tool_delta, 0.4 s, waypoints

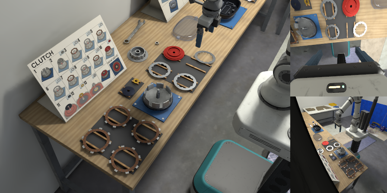R 271 842 1022, 0 100 0, 56 0 83, 110. Base. Camera 1118, 1 77 63, 100 -2 0

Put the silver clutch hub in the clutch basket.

R503505502500500500500 B535500499
